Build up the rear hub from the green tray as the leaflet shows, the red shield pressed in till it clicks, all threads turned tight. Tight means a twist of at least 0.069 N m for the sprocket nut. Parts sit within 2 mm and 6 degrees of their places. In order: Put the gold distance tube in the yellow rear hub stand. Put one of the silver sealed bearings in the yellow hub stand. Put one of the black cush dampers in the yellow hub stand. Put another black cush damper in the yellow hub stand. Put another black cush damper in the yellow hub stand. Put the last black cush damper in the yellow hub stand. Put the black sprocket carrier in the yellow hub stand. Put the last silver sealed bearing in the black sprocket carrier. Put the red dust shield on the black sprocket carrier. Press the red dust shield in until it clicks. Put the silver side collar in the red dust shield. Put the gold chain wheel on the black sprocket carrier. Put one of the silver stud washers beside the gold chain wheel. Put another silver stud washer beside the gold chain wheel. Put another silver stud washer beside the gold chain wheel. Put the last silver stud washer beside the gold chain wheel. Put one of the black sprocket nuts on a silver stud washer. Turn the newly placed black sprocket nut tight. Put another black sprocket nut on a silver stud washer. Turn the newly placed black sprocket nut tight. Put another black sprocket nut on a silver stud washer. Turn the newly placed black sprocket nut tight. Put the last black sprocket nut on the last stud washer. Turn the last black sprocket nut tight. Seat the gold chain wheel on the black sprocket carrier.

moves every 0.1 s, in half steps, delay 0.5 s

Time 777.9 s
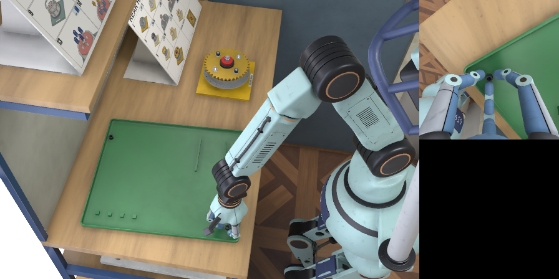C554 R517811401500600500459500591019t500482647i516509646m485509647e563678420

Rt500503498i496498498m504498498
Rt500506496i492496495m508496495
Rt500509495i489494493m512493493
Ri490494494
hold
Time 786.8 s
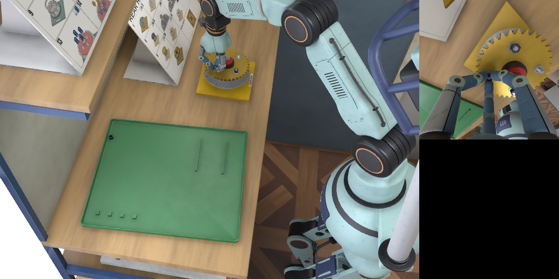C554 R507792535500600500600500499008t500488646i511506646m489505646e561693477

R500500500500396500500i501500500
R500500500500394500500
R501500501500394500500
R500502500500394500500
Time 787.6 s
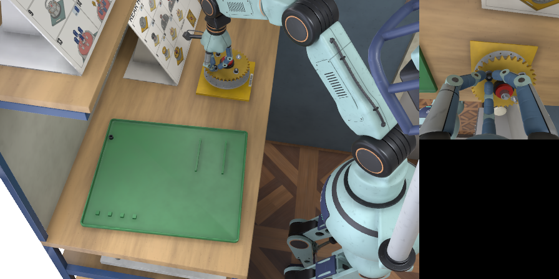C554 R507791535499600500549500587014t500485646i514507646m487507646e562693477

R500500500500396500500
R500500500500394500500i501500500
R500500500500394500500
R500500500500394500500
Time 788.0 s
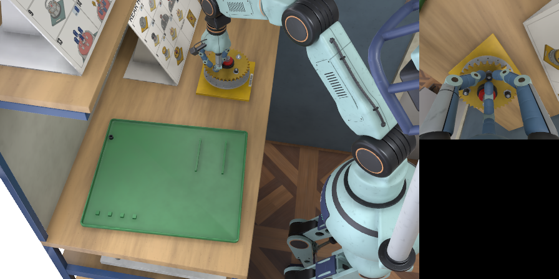C554 R507791535499600500470500595015t500484646i514507646m486508646e562693477

R500500500501392499500
R500500500501394499500
R500500500500394500500
R500500500500392500500
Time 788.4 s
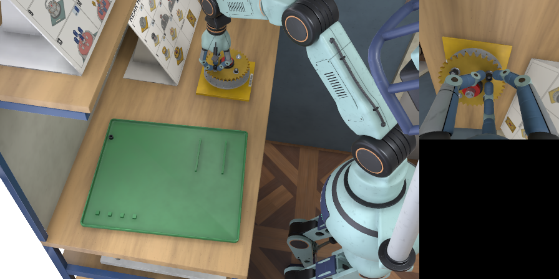C554 R507791535499600500411499545016t500484646i514508646m486508646e562693477

R500500500500396500500
R500500500500394500500
R500500500500392500500
R500500500500392500500
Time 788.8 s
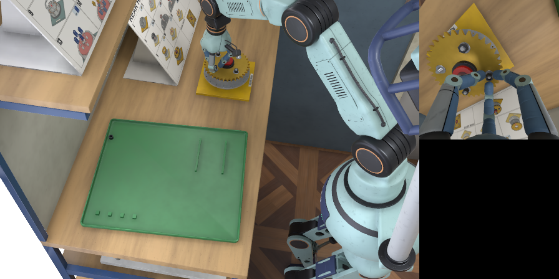C554 R507791535500600501406500466016t500484646i514508646m486508646e562693477

R500500500500394500500
R500500500500400500500
R500502500500424500500
R500502500501450501500
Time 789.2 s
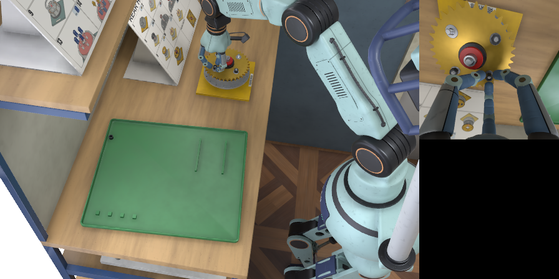C554 R507791535499600500460500409016t500484646i514508646m486508646e562693477

R500504500501476501500
R500504500500494500500
R500504500
hold
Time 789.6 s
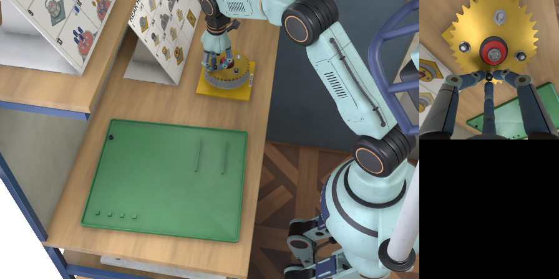C554 R507791535499600500534500406016t500484646i514508646m486508646e562693477

hold
R500500500500502500500t500504500i496498500m504498500
R500500500500504500500
R500500500500510500500t500504500m504498500
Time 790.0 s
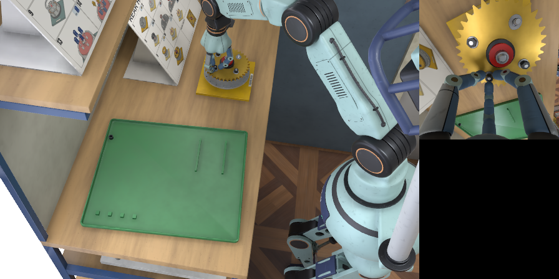C554 R507792535499600500549501413016t500484646i514508646m486508646e561693477

R500500500500520500500t500504500i496498500m501500500
R500500500500538500500t500502499i497499498m504498498
R500500500500558500500t500505497i493496496m508495495
R500500500500580500500t500508495i489494493m512492493
R500500500500596500500m511493494
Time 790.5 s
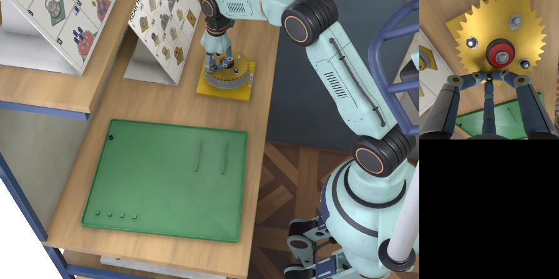C554 R507792535499600500547501412012t500486646i512507646m488507647e561693477

R500500500500606500500i489495494m510493494
R500500500500608500500
R500498500500606500500
R500498500499606501500
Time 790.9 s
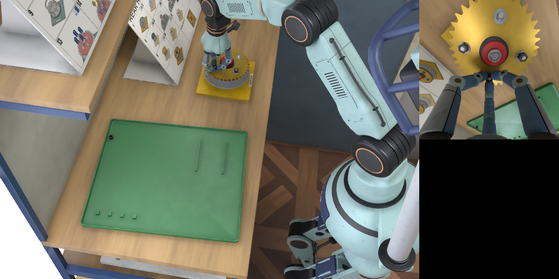C554 R507792535499600500520501402010t500488646i512506646m489507647e561693477

R500500500499608501500
R500498500500608500500
R500498500500610500500
R500498500500608500500
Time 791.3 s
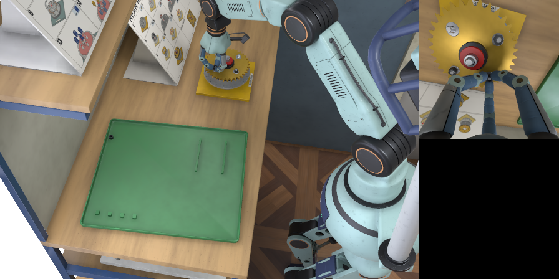C554 R507793535499600501446500416008t500488646i511506646m490506646e561693477

R500498500500608500500
R499500501499608501500
R499498501499608501500
R500498500500608500500
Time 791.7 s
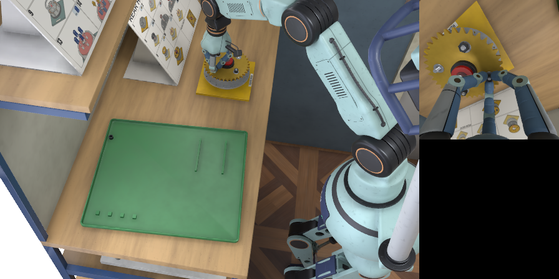C554 R507793535499600501402499481008t500488646i511506646m490506646e561693477

R500498500500606500500
R500498500500608500500
R500498500500608500500
R500498500500608500500
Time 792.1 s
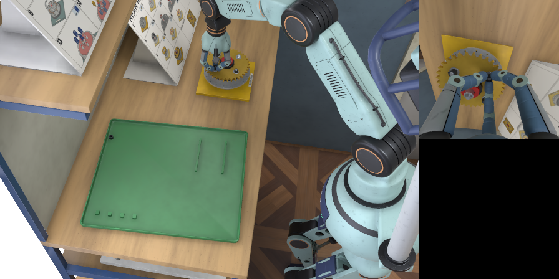C554 R507793535499600500419499559008t500488646i511506646m489506646e561694477

R500498500500606500500
R500498500500608500500
R500498500501608501500
R500498500501608501500
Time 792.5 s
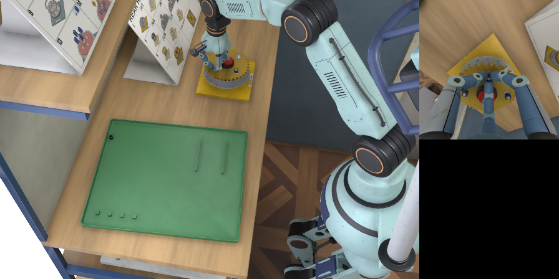C554 R507793535499600500488500599008t500488646i511506646m489506646e561694477

R500498500500608500500
R500498500500600500500
R500498500500562500500
hold
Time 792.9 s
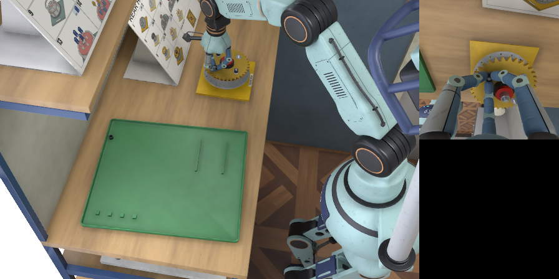C554 R507793535500600500564500577008t500488646i511506646m489506646e561694477

hold
R500498500500500500500
Rt500506497i492497496m507495496
R500496500500496500500t500502499i497499499m502498499
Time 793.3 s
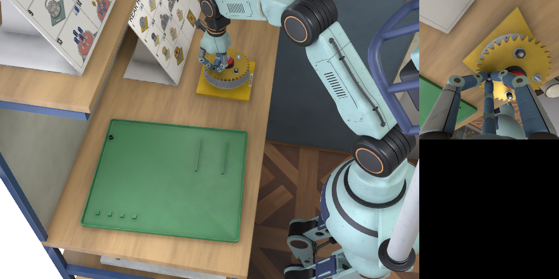C554 R507793535499600501600501507008t500488646i511506646m489506646e561693477

R500492500500488500500t500499500i501501500m499501500
R500492500500472500500t500497500i502501500m498501500
R500494500500452500500t500498500
R500498500500424500500
R500502500500404500500t500499500i501501500m499501500
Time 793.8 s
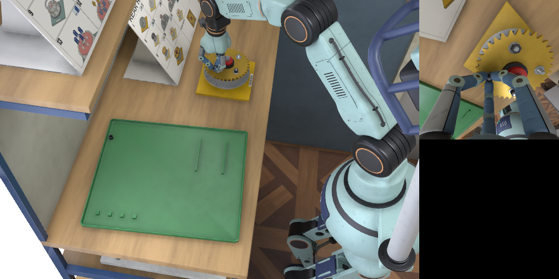C554 R507793535499600500600501498008t500488646i511506646m489506646e561694477

R500502500500398500500i501501500m499501500
R500500500500396500500
R500500500500394500500
R500500500500394500500t500499500
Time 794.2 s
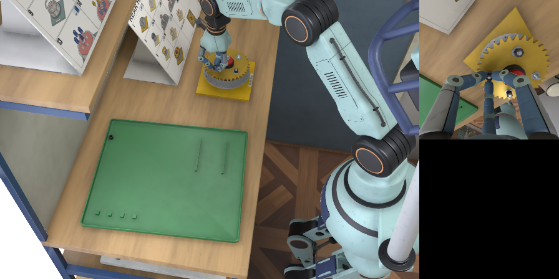C554 R507791535499600500598501520013t500485646i512507646m487507646e562693477

R500500500500394500500i501500500
R500500500500396500500
R500500500500394500500
R500500500500394500500
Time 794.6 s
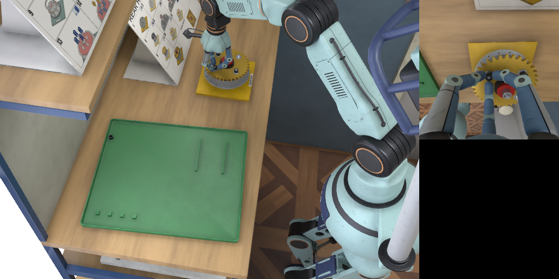C554 R507791535499600501557500582015t500485646i513508646m486508646e562693477

R500500500500394500500
R500500500501392499500
R500500500501396499500
R500500500500392500500
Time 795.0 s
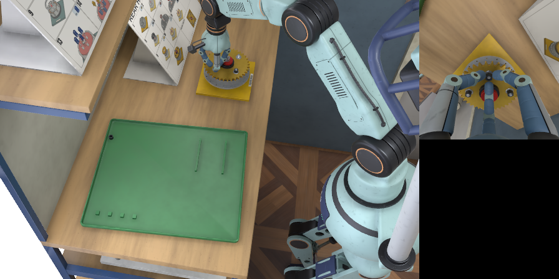C554 R507791535499600500480499598016t500484646i514508646m486508646e562693477

R500500500500394500500
R500500500500396500500
R500500500500392500500
R500500500500394500500
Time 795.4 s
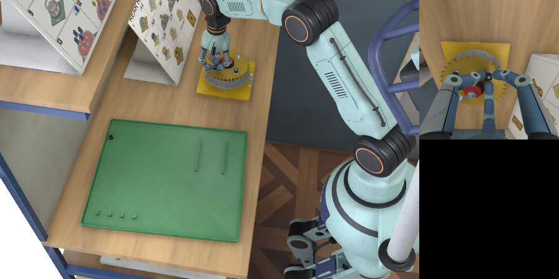C554 R507791535499600501416499554016t500484646i514508646m486508646e562693477

R500500500501394499500
R500500500501394499500
R500500500500396500500
R500500500500394500500
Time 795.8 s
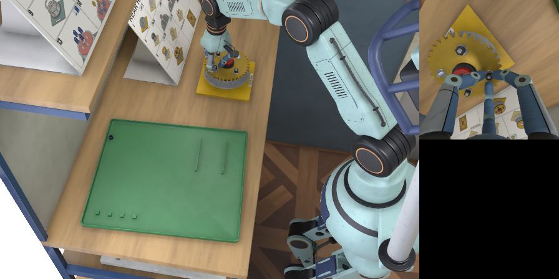C554 R507791535499600500403499475016t500484646i514508646m486508646e562693477

R500500500500392500500
R500500500500398500500
R500502500500426500500
R500504500500454500500
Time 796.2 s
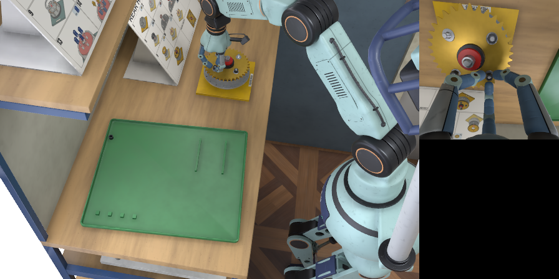C554 R507791535499600501451500413016t500484646i514508646m486508646e561693477

R500506500500478500500
R500506500
hold
R500500500500500500500
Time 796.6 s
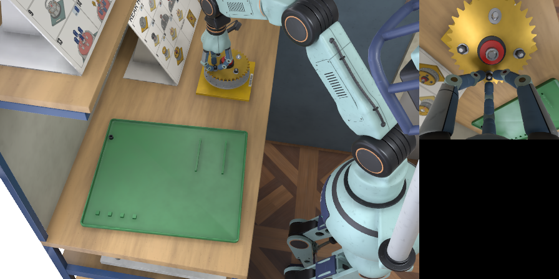C554 R507791535499600500528500404016t500484646i514508646m486508646e561693477

hold
hold
R500500500501502501500t500504500i496498500m504498500
R500500500500504500500
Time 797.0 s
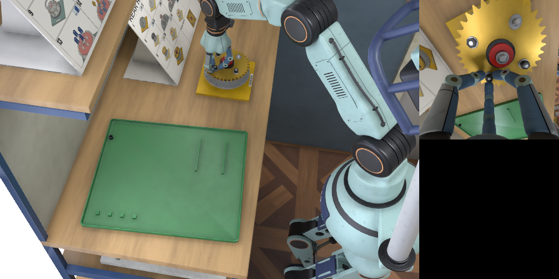C554 R507793535500600500548500412016t500484646i514508646m486508646e561694477

R500500500500510500500m504498500
R500500500500518500500t500502501i496498500m501500500
R500500500500538500500t500501499i496498498m504497498
R500502500500558500500t500505497i492496495m508495495
R500502500500580500500t500506496i491496494m510493494
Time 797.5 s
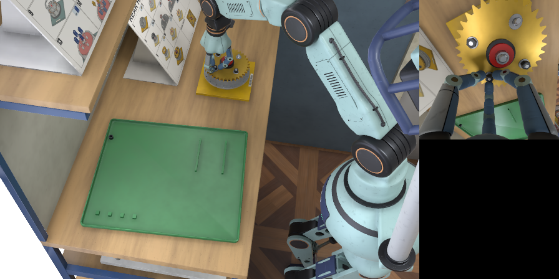C554 R507793535499600501547501412013t500485646i513507646m487507647e561694477

R500500500500598500500i493497496m508495495
R500500500500606500500i492496496m509494495
R500500500500606500500t500506497i491496495m510494494
R500498500499608501500t500507497i490495495
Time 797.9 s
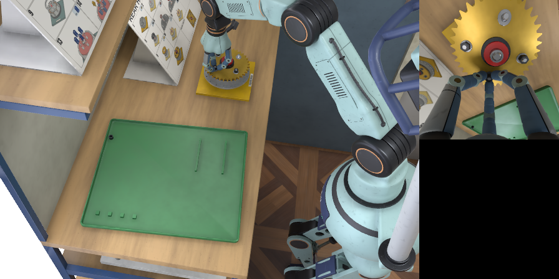C554 R507793535499600501527501404010t500487647i512506647m489507647e561694477

R500498500499608501500
R500500500500608500500
R500500500500608500500
R500498500500610500500
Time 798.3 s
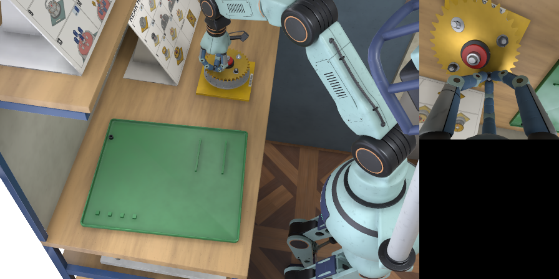C554 R507793535499600501455500411009t500488646i511506646m489506646e561694477

R500498500500606500500
R500500500500608500500
R500498500499608501500
R500498500499608501500
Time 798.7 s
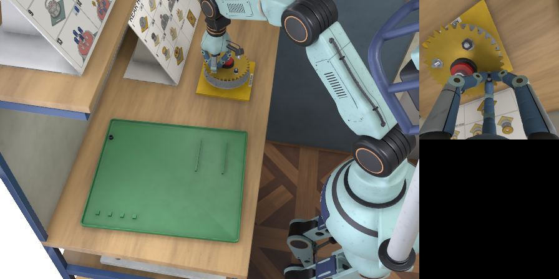C554 R507793535499600501404499472008t500488646i511506646m490506646e561694477

R500500500500608500500
R500498500500608500500
R500498500500608500500
R500498500500608500500
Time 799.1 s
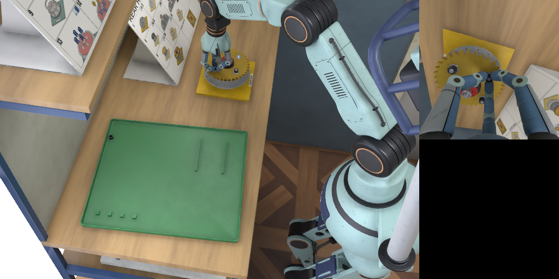C554 R507793535499600501414499550008t500488646i511506646m489506646e561694477

R500500500500608500500
R500498500500608500500m509493495
R500498500500606500500
R500498500501608501500
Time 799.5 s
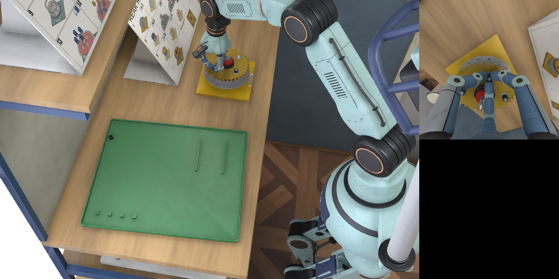C554 R507793535499600500478499598008t500488646i511506646m490506646e561694477

R500498500501608501500
R500498500500606500500
R500498500500602500500
R500498500500562500500
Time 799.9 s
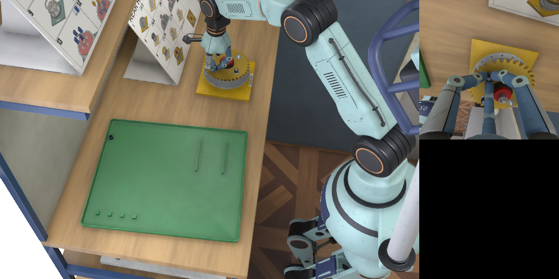C554 R507793535500600500556500583008t500488646i511505646m489506646e561694477

R500498500500520500500
hold
hold
hold
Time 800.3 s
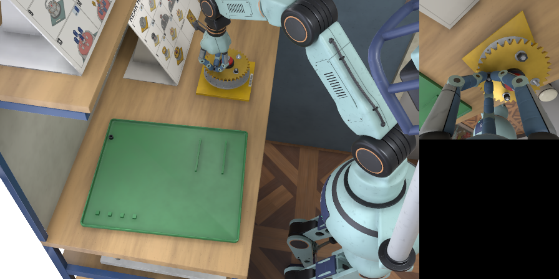C554 R507793535500600500599500516008t500488646i511506646m489506646e561694477

hold
hold
R500496500
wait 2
R500494500500496500500t500505497i493497496m508495496
R500492500500490500500t500502499i498499499m503498499
R500490500500472500500t500499500i501500500m499501500
R500490500500450500500t500497500i502501500m498501499
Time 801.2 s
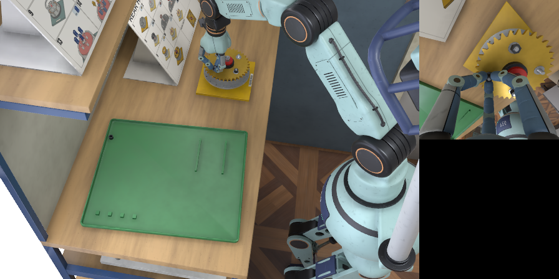C554 R507793535500600500600500498008t500488646i511506646m489506646e561694477

R500496500500424500500t500497500
R500502500500404500500i503502500m497502500
R500502500500396500500
R500502500500394500500t500499501
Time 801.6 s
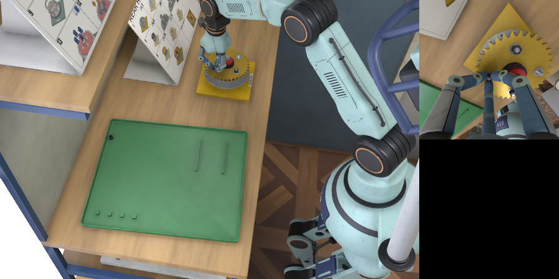C554 R507792536500600500600500505009t500487646i511506646m488506647e561694477

R500500500500394500500i501501501
R501500499500392500500
R500500500500394500500
R500500500500394500500
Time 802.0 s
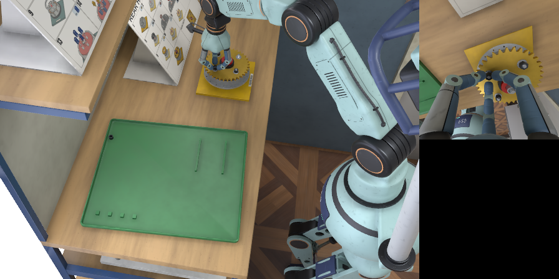C554 R507791536499600501579500561014t500485646i513507646m486507646e562693477

R500500500500394500500
R500500500500394500500
R500500500500394500500
R500500500501396499500
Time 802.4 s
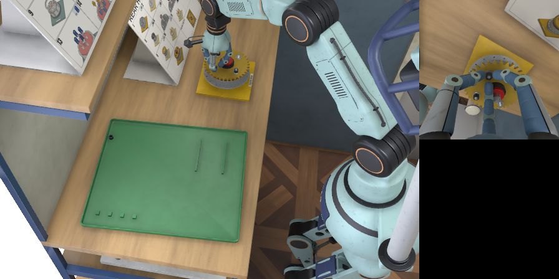C554 R507791535499600501510499599017t500484647i514508647m485508646e562693477

R500500500501396499500
R500500500500392500500
R500500500500394500500
R500500500501394499500
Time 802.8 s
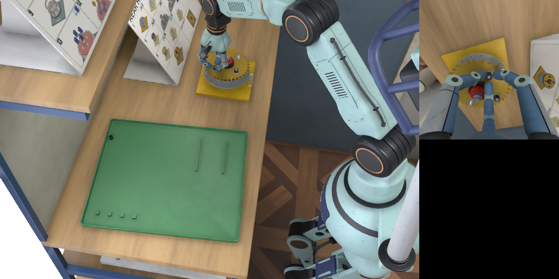C554 R507791535499600500434499576017t500484647i514508647m485508646e562693477

R500500500501396499500
R500500500500394500500
R500500500500394500500
R500500500500394500500
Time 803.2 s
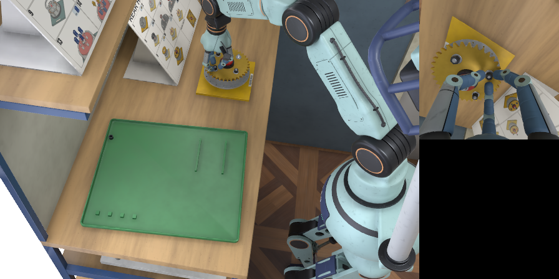C554 R507791535499600500400499505017t500484647i514508647m485508646e562693477

R500500500501394499500
R500500500501392499500
R499500499500394500500
R500500500500400500500
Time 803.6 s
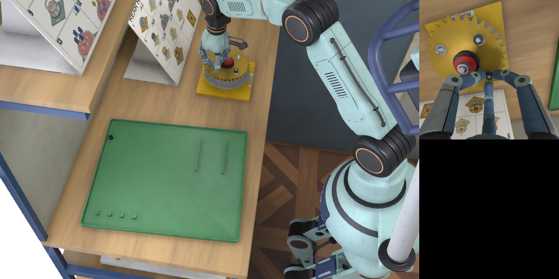C554 R507791535499600500427499432017t500484647i514508647m485508646e562693477

R500502500500424500500
R500504500500454500500
R500506500500478500500
R500508500
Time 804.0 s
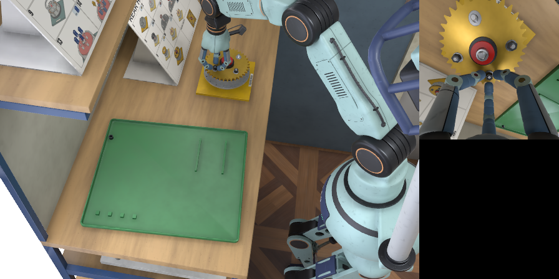C554 R507791535499600501500501400017t500484647i514508647m485508646e562693477

R500506500500498500500
hold
hold
R500500500500504500500t500505500i495497500m504498500
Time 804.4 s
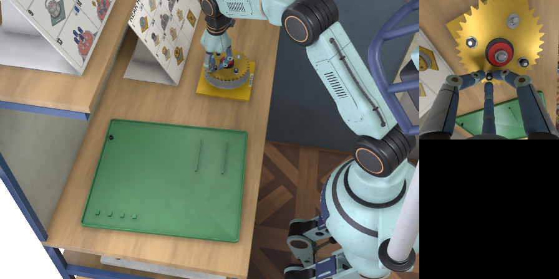C554 R507792535499600500547501412017t500484647i514508647m485508646e562693477

R500500500500506500500
R500500500500510500500t500505500m504498500
R500500500500518500500t500501500i499499500m505498500
R500500500500538500500t500503498i495497497m504498498
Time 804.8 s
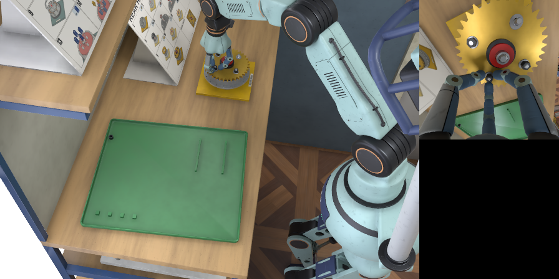C554 R507793535499600500549501413017t500484647i514508647m485508646e561694477

R500500500500558500500t500507496i491495494m507496495
R500500500500580500500t500509495i488494493m509494494
R500500500500598500500t500507497i491496495m507495496
R500498500500604500500t500507497i490495495m508495496
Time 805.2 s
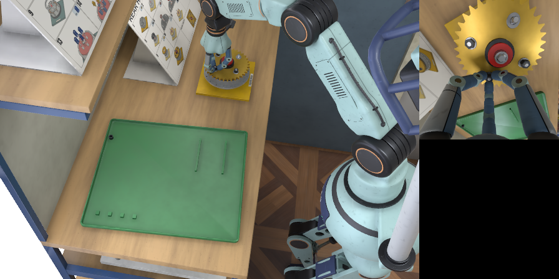C554 R507793535499600500543501410011t500487647i512507648m488507647e561694477

R500498500500606500500t500508496i489494494m509494495
R500498500500608500500t500509496i488493494m510494494
R500498500500608500500
R500498500499610501500
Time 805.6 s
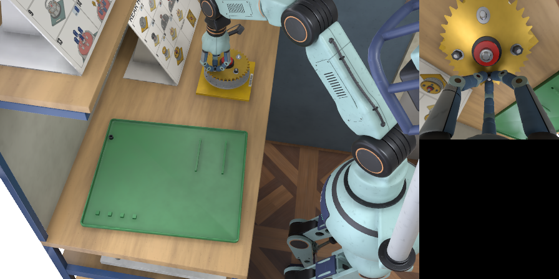C554 R507793535499600500494500400008t500488646i511506647m489506646e561694477

R500498500499606501500
R500498500500604500500
R500498500500606500500
R500498500500606500500
